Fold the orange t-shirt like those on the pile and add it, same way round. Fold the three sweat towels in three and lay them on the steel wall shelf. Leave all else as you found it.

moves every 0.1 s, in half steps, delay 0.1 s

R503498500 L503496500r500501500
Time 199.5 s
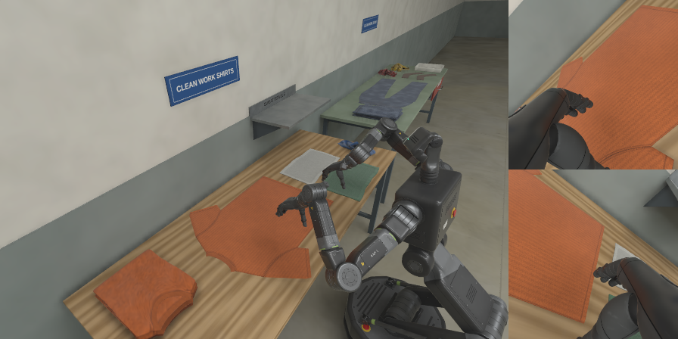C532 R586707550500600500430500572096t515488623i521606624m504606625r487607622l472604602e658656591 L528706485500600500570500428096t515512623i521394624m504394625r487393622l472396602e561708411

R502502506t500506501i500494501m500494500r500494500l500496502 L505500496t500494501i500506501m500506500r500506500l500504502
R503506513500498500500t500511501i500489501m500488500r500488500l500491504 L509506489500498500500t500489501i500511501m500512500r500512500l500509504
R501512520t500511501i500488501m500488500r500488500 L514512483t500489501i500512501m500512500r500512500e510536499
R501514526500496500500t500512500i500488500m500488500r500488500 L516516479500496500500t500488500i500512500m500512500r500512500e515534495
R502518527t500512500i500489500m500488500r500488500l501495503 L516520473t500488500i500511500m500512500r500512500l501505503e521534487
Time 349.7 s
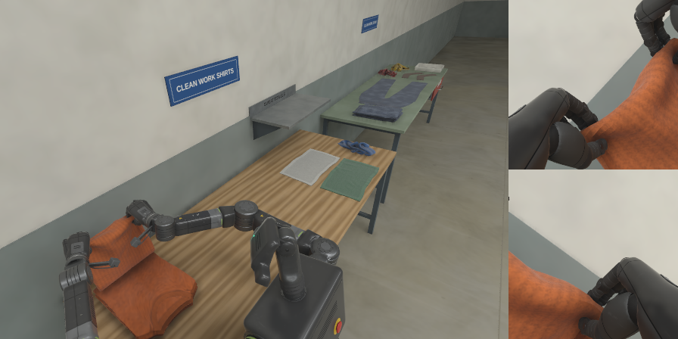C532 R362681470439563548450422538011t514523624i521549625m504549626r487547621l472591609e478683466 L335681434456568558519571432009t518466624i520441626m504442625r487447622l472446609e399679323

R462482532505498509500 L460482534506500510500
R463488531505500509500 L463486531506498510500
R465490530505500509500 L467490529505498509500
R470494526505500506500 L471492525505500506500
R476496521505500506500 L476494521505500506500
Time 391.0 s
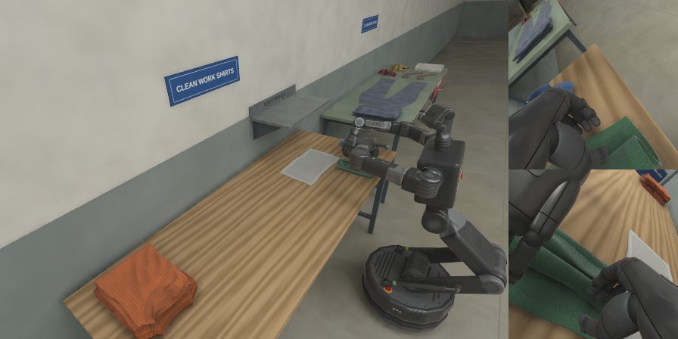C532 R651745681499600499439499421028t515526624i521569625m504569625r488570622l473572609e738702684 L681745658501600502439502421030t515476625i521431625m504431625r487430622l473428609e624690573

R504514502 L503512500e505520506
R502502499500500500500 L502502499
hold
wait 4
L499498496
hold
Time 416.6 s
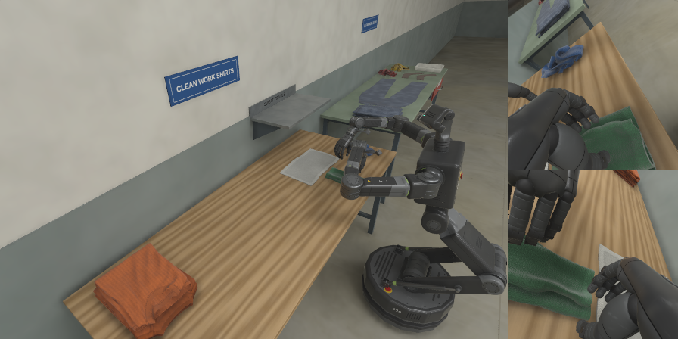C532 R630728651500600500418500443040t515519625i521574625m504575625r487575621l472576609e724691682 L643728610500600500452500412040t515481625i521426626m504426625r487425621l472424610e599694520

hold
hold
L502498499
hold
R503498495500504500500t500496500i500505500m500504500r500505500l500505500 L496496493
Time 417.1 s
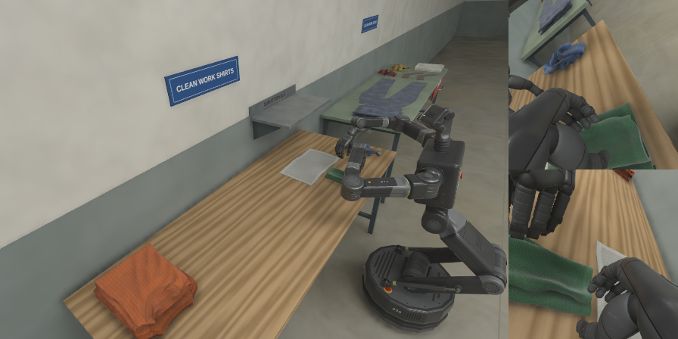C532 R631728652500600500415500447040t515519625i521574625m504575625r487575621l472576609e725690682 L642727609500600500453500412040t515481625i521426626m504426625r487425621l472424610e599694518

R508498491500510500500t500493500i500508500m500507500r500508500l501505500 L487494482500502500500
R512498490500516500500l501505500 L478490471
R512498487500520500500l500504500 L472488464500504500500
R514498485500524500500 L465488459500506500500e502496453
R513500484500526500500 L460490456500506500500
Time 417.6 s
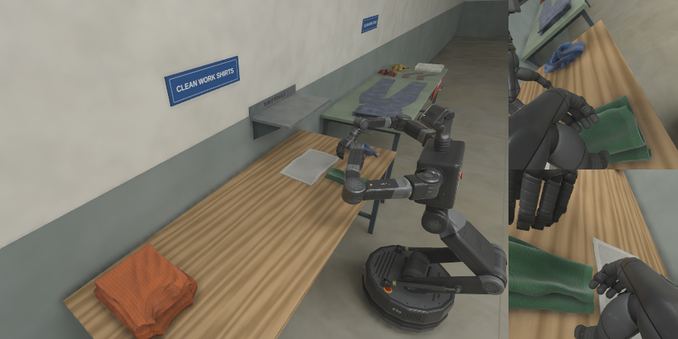C532 R633728650500600500410500457054t515512625i521582625m504582626r487582621l473583609e728689683 L637726603500600500451500413040t515481625i521426626m504426625r487425621l472424610e599694512

R514500483500528500500 L456490451500506500500
R517502480500528500500 L455492447498506501500
R517502477500530500500 L452492444498506501500
R516502476500532500500 L451494442500506500500
R516504473500534500500 L451496442500508500500
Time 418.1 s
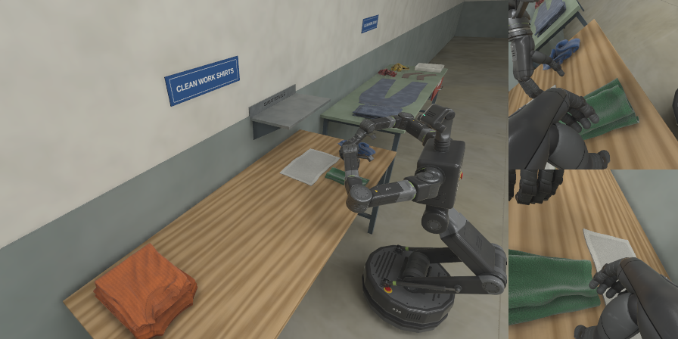C532 R637729645500600500402500482054t515512625i521582625m504582626r487582621l472584609e731687683 L625724590500600500447500416040t515481625i521426626m504426625r487425621l472424610e600695498

R517506470500534500500e492484497 L450498445500508500500
R514506467500534500500 L452498447500506500500
R513506466500536500500 L456500448500506500500e515496459
R512510461500536500500 L460502453498506501500
R510510460500536500500 L462502459498506501500
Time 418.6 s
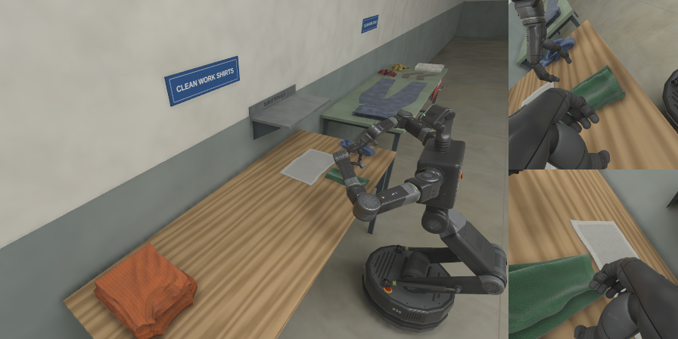C532 R640731637500600500401500513054t515512625i521582625m504582626r487582621l472584609e728684683 L612724576500600501441500419040t515481625i521426626m504426625r487425621l472424610e604696485

R509512461500536500500 L469502463
R509514461500534500500 L473502468500504500500
R507516459500532500500 L483500477
R506516461500530500500 L494500490
R506516464500528500500 L502498499
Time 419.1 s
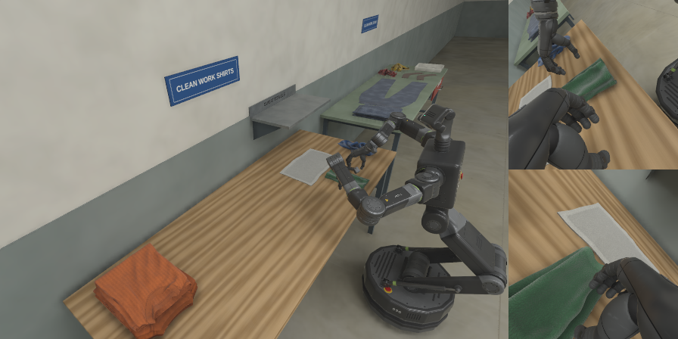C532 R642735626500600500409500542054t515512625i521582625m504582626r487582621l472584609e716684678 L604725568500600501439500421040t515481625i521426626m504426625r487425621l472424610e607696479

R506518466500526500500e450500475
R505518469499524498500
R505520472500520500500
R505522475500518500500
R505526478500516500500
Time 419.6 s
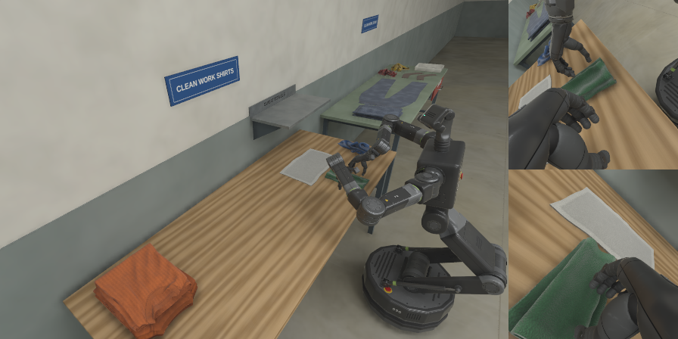C532 R642739619500600500419500559054t515512625i521582625m504582626r487582621l472584609e703685672 L604725568500600500439500421040t515481625i521426626m504426625r487425621l472424610e607696479

R503526479500512500500
R503526482500510500500
R502518487500508500500
hold
hold
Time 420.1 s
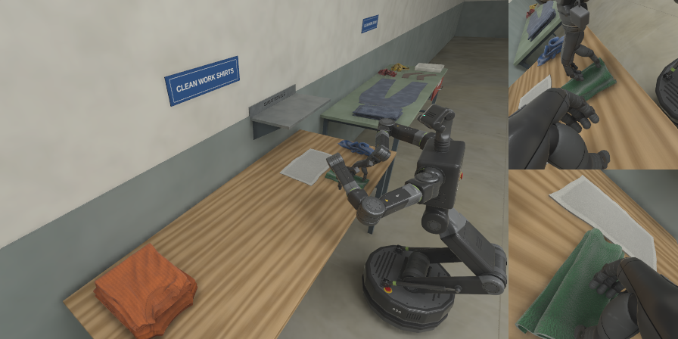C532 R642746613500600500427500568054t515512625i521582625m504582626r487582621l472584609e696690667 L604725568500600500439500421040t515481625i521426626m504426625r487425621l472424610e607696479

hold
hold
R503498500
R503498503 L503498503
hold
R504500502
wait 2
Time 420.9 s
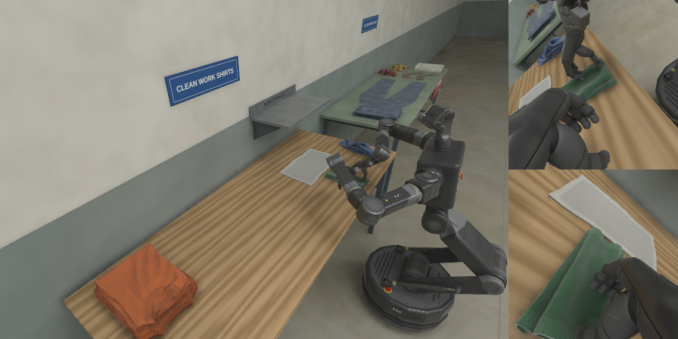C532 R643746614500600500427500568054t515512625i521582625m504582626r487582621l472584609e696690667 L604725568500600500439500421040t515481625i521426626m504426625r487425621l472424610e606696479

hold
R503504500
R502510499
R502516499
R499520498
R499522498
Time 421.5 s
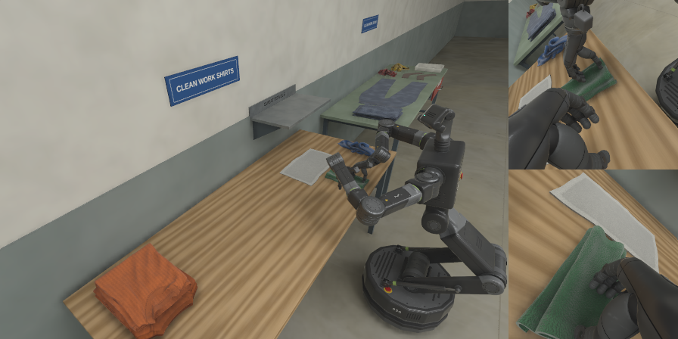C532 R643749614501600500427501568054t515512625i521582625m504582626r487582621l472584609e696691667 L604725568500600500439500421040t515481625i521426626m504426625r487425621l472424610e606696479

R500522497e497508500
R502518499
R502514499
R503512497
Ri501500500
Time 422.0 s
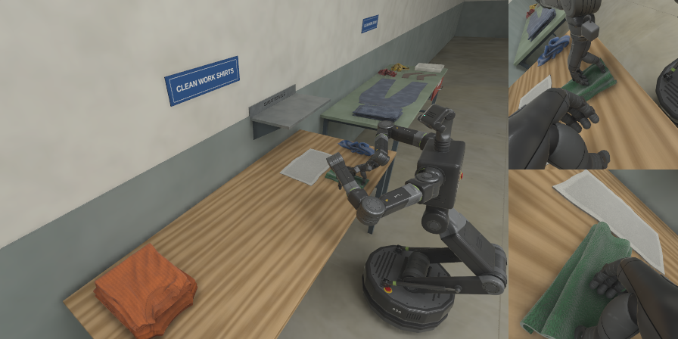C532 R642753613500600500427500568055t515512625i520582625m504581625r487582621l472584609e695693666 L605725568499600501439500421040t515481625i521426626m504426625r487425621l472424610e606696479

hold
R503510500m501501500
hold
Rt501505500i500495500m501496500r500495500l500494500
R503506500m500496501
R501506502r500495500l500494500
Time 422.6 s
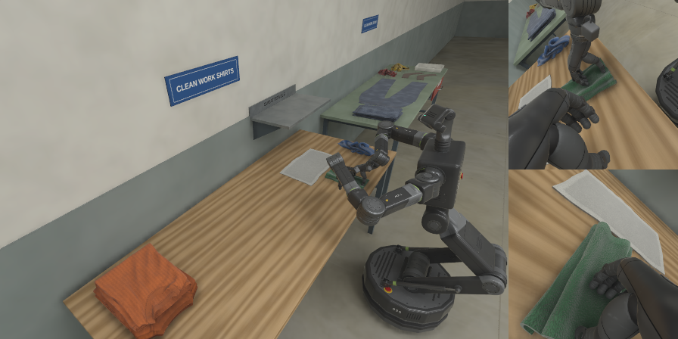C532 R642753613500600500427500568053t514512624i521580625m504580625r487581621l472581609e695694666 L604725568500600500439500421040t515481625i521426626m504426625r487425621l472424610e606696480

R501506502t501505500i500495500m500496501r500495500l500494500
R503506503t501505500i500495500m500495500r500495500l500494500
R503506503m500495500r500495500l500494500
Rt501505500i500495500m500495500r500495500l500495500
R503506503t501505500i500495500m500495500r500495500l500495500
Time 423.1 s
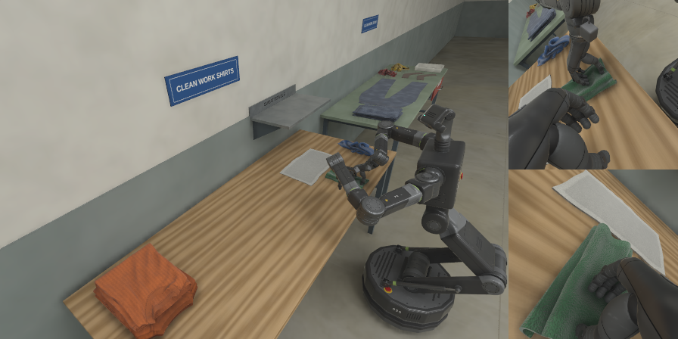C532 R641753614500600500427500568045t514515625i521575625m504575625r487574621l472572609e695693667 L604725568500600500439500421040t515481625i521426626m504426625r487425621l472424610e606696480

Rt501506500i500495500m500495500r500495500l500495500
R503506503i500495500m500495500r500495500l500495500
R501506502t500506500i500495500m500495500r500495500l500495500
R501506502t500506500i500495500m500495500r500495500l500495500
R501506502t500507500i500495500m500495500r500495500l500495500
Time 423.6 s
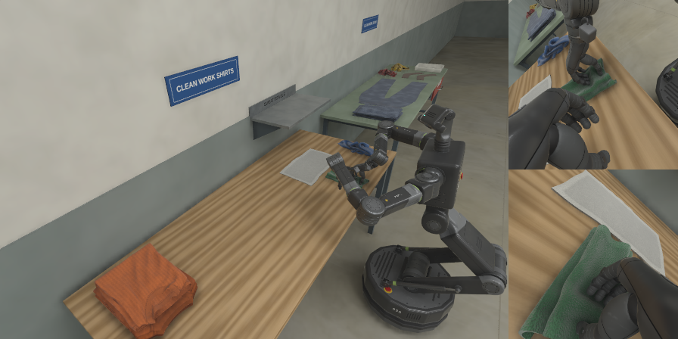C532 R641753614500600500427500568037t515518625i521570625m504569625r487567621l472565609e696693667 L604725568500600500439500421040t515481625i521426626m504426625r487425621l472424610e606696480

R503506503t500507500i500494500m500495500r500495500l501495500
R503508503t500508499i500494500m500495500r500495500l501495500
R503508503t500509499i500494499m500495500r500495500l500495500
R503508503t501509499i500493499m500495500r500495500l500495500
R503506503t501503500m500495500r500495500l500495500
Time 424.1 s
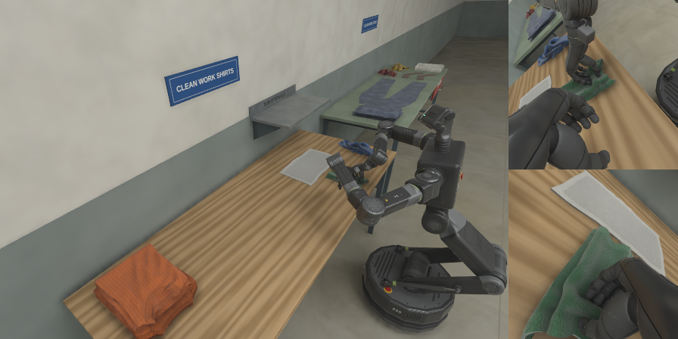C532 R640753615500600500427500568024t514524625i521563626m504563625r487559622l472556609e696693667 L604725568500600500439500421040t515481625i521426626m504426625r487425621l472424610e606696480

R503506503i500495500m500495500r500494500l500495500
R501508502i500494500m500495500r500494500l500495500
R501508502i500494500m500495500r500494500
Ri500493499m500494499r501494499
R504508502i500492499m500494499r501494499
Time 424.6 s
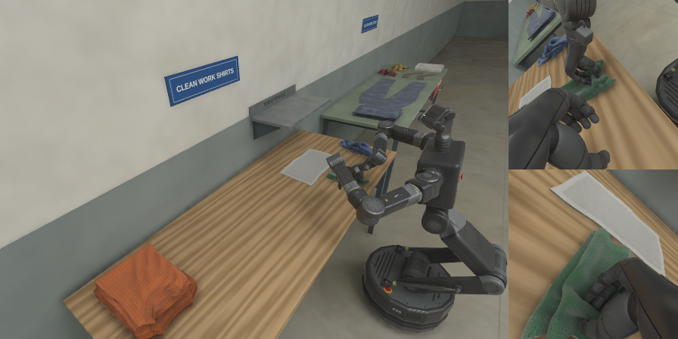C532 R639753615500600500427500568021t514522625i521558626m504557626r487552622l472550609e696693667 L604725568500600500439500421040t515481625i521426626m504426625r487425621l472424610e606696480

R503508503i500492499m500494500
Ri500498499m501495500
Rm501494500
Rt501510499i500497499m500498499
Rt501515498i500493499m500498499
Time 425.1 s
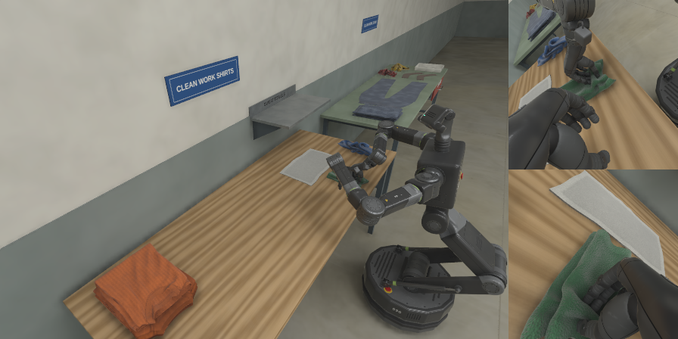C532 R639753616500600500427500568018t515520625i521555626m504552626r488547622l472549609e696693667 L604725568500600500439500421040t515481625i521426626m504426625r487425621l472424610e606696480

Rt501519497i499490498m500497498
Rt501521496i499490497m501496498
Ri499490497m500495498
Rt502520496i500491497m500494498
hold
Ri499491497
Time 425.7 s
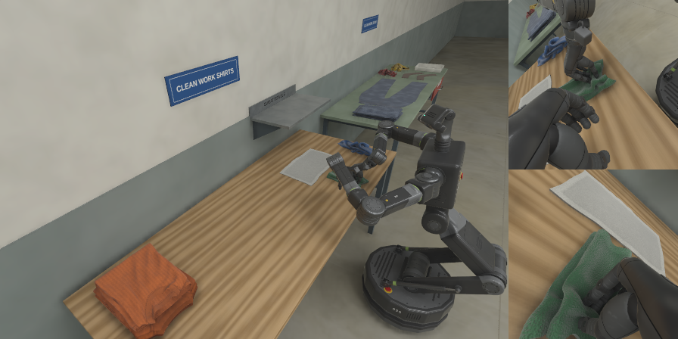C532 R639753616500600500427500568012t514524626i521551626m503551626r488547622l472549609e696693667 L604725568500600500439500421040t515481625i521426626m504426625r487425621l472424610e606696480

Rm501494498
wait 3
R500492503t502520495
R495476507501500502500
R491462511504500505500e504474505
R489452512504500505500e504468502
R489446512504500505500e504466502
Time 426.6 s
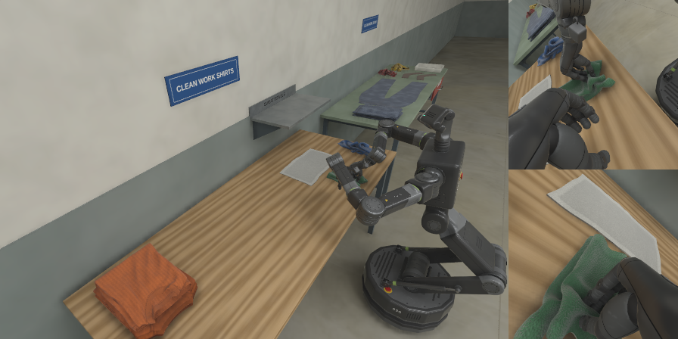C532 R637749617499600501427499568010t513526625i521551626m504551627r488547622l472549609e696691667 L604725568500600500439500421040t515481625i521426626m504426625r487425621l472424610e606696480

R488446513504500505500e505470503
R486444517505500506500e506470500
R483444520506500508500e507470502
R481442521508500509500e507472502
R478444524508502509500e506472500
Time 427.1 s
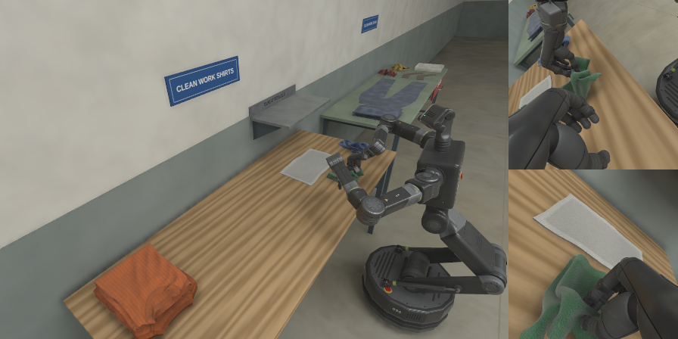C532 R633735621494600505427492568009t513526625i521551626m504551627r488547622l472549609e698682668 L604725568500600501439500421040t515481625i521426626m504426625r487425621l472424610e606696479

R475442526509502511500e506468498
R474442528510502512500i499490496
R476442531512500514500
R479442531513500515500
R485440529513502515500
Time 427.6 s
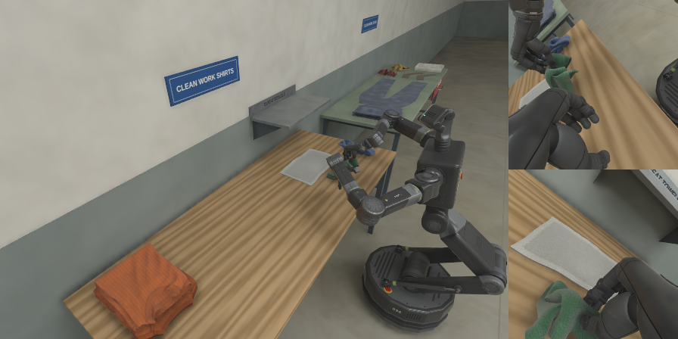C532 R626720628485598514429480567009t513527625i521551626m504551627r488547622l472549609e700675668 L604725568500600501439500421040t515481625i521426626m504426625r487425621l472424610e606696479

R490438525513504515500
R498436525515504514500e514464498
R506438529516504515500
R513436534516504515500
R516438537516504515500
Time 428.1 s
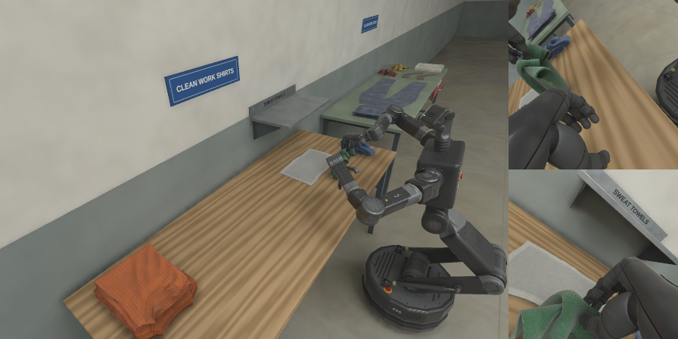C532 R623704636473593526434463565009t513527625i521551626m504551627r488547622l472549609e704667668 L604725568500600501439500421040t515481625i521426626m504426625r487425621l472424610e606696479

R519436541516506515500
R524436543516506515500e539474512
R526436543516506515500e542474512
R529438543516506515500e542480512
R531440542515508514500e542482512
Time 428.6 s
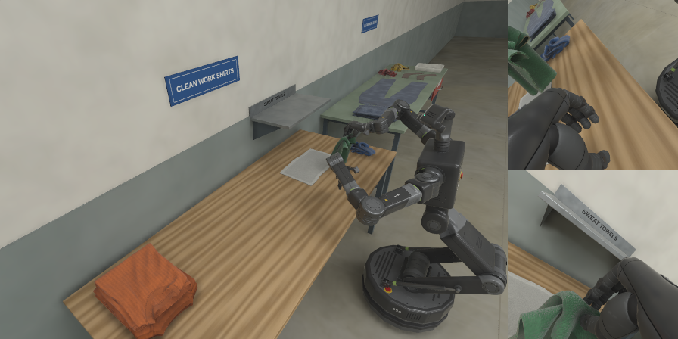C532 R627690646464585539442447562009t513528625i521551626m504551627r488547622l472549609e713661671 L604725568500600500439500421040t515481625i521426626m504426625r487425621l472424610e607696479

R531442539513508512500
R531440537513508512500
R534442534512508511500
R537444531512508511500
R539446530513508510500
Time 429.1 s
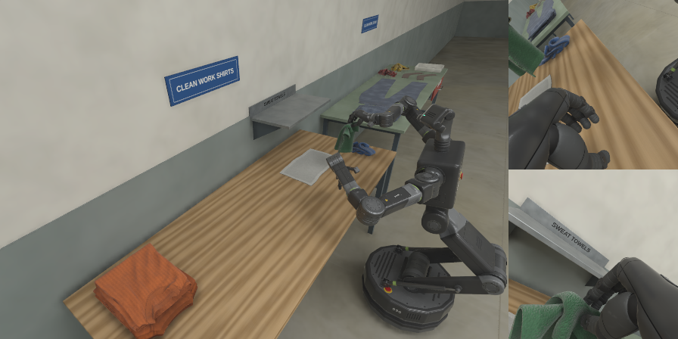C532 R635673657457574552454432558008t513528625i521551626m504551627r488547622l472549609e724657673 L604725568500600500439500421040t515481625i521426626m504426625r487425621l472424610e606696479

R539446527512508508500e539482503
R541448526512508508500
R541452523509508508500
R541456523509508508500
R539458522509508508500
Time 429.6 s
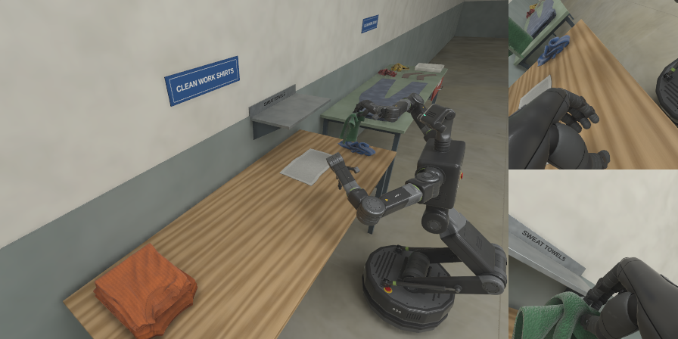C532 R644660664456565562462424553008t513528625i521551626m504551627r488547622l472549609e734654675 L604725568500600501439500421040t515481625i521426626m504426625r487425621l472424610e607696479

R541458520510508505500
R538462517508508503500
R537464516507508505500e530490498
R534468515507508505500
R533470514507506505500
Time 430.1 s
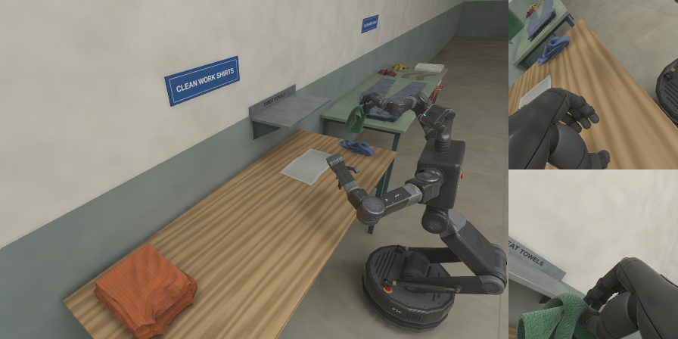C532 R654649670458558570470418549008t513528625i521551626m504551627r488547622l472549609e742653675 L604725568500600500439500421040t515481625i521426626m504426625r487425621l472424610e606696479

R532472512505506503500
R528474511505506503500
R518484506
hold
hold
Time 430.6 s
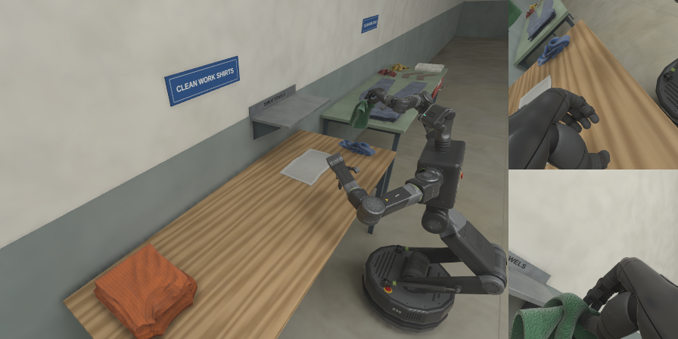C532 R661643673460553575475415547008t513528625i521551626m504551627r488547622l472549609e747652675 L604725568500600500439500421040t515481625i521426626m504426625r487425621l472424610e606696479

hold
hold
hold
B501500501
B505498508
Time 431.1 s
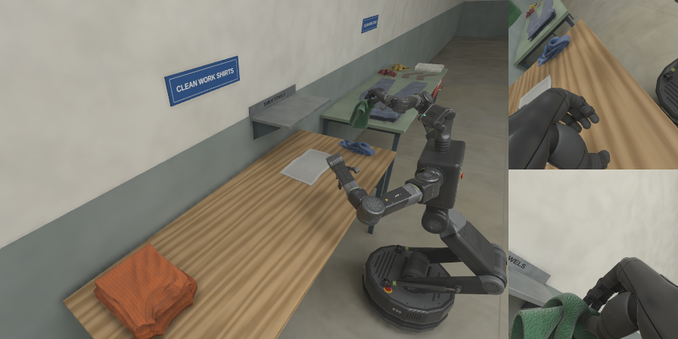C532 R661643673460553575475415547008t513528625i521551626m504551627r488547622l472549609e747652675 L604725568500600500439500421040t515481625i521426626m504426625r487425621l472424610e606696479

B514494522
B525489538
B535485551
B542483562
B547482569
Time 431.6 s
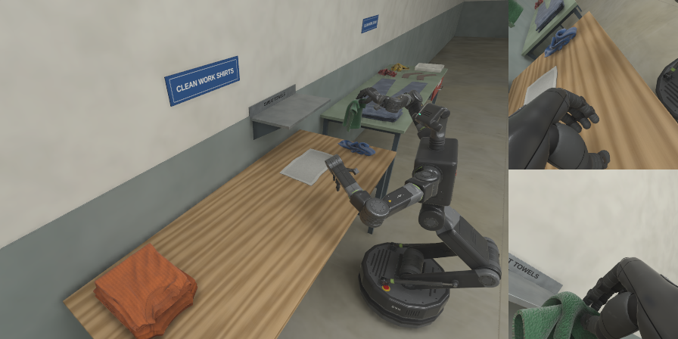C532 R644642674453553570470415544008t513528625i521551626m504551627r488547622l472549609e729652685 L599725564499600501447500415040t515481625i521426626m504426625r487425621l472424610e609696477

B549481573
B549481572
B545483567
B539485558
B531488546
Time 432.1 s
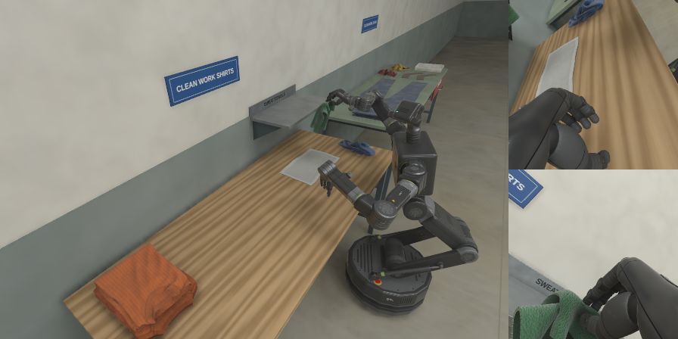C532 R598643672436553556460416535008t514528625i521551626m504551627r488547622l472549609e678652704 L582725554500600500470500404040t515481625i521426626m504426625r487425621l472424610e616696471

B522491533
B511495517
hold
hold
hold
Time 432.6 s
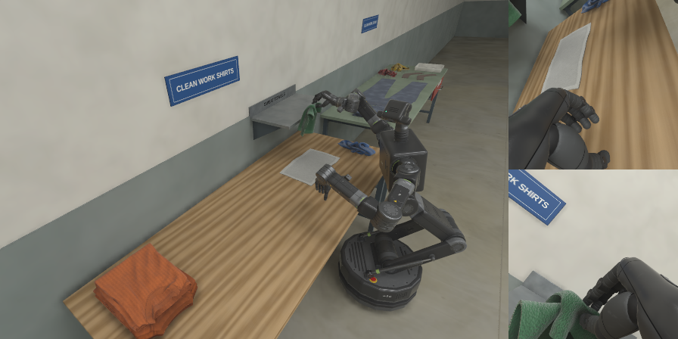C532 R581643667431553549456415531008t514528625i521551626m504551627r488547622l472549609e657652707 L577725548499600500481500402040t515481625i521426626m504426625r487425621l472424610e619696469

hold
hold
hold
hold
hold
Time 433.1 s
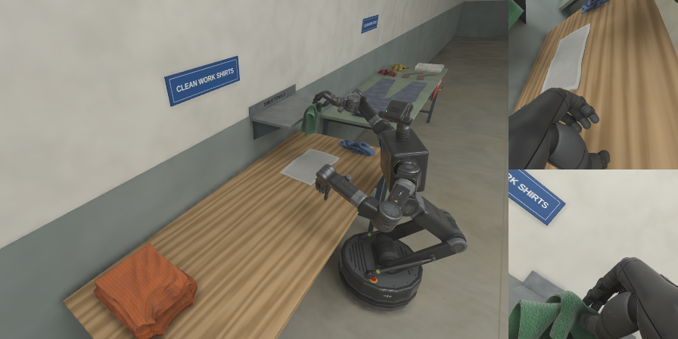C532 R581643667431553549456415531008t514528625i521551626m504551627r488547622l472549609e657652707 L577725548500600500480500402040t515481625i521426626m504426625r487425621l472424610e619696470

R503498500
hold
hold
hold
hold
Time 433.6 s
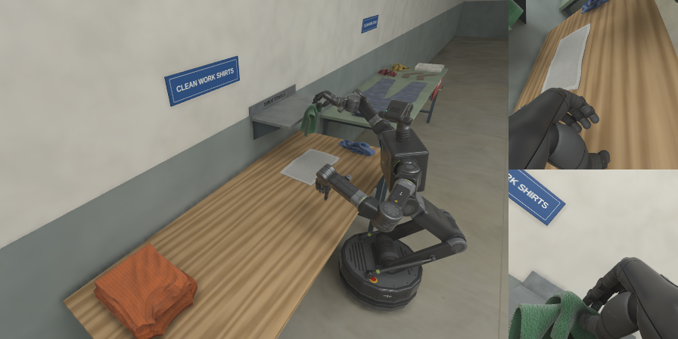C532 R581643667431553549457415531008t514528625i521551626m504551627r488547622l472549609e657652707 L577725548499600500480500402040t515481625i521426626m504426625r487425621l472424610e619696470

hold
hold
hold
hold
hold
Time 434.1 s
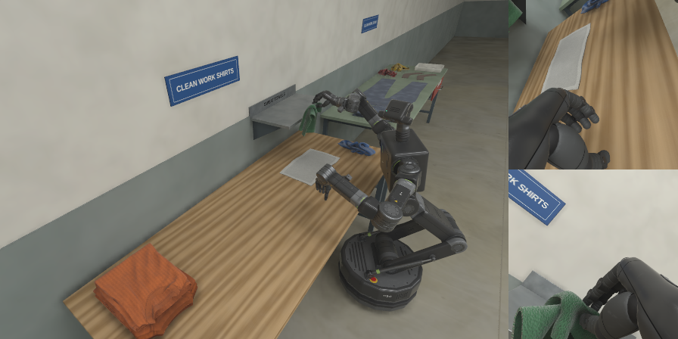C532 R581643667431553549457415531008t514528625i521551626m504551627r488547622l472549609e657652707 L577725548499600500480500402040t515481625i521426626m504426625r487425621l472424610e619696470

hold
hold
hold
hold
hold
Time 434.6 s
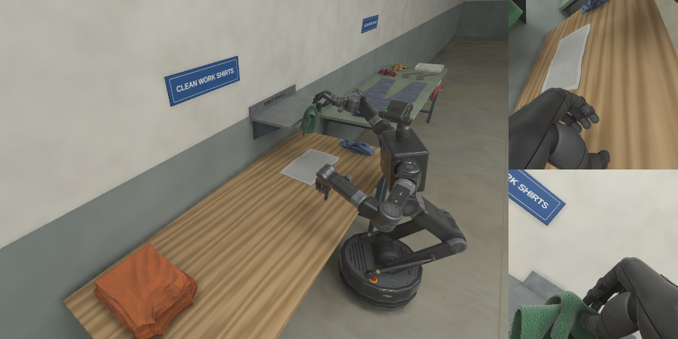C532 R581643667431553549457415531008t514528625i521551626m504551627r488547622l472549609e657652707 L577725548499600500480500402040t515481625i521426626m504426625r487425621l472424610e619696470

hold
hold
hold
hold
hold
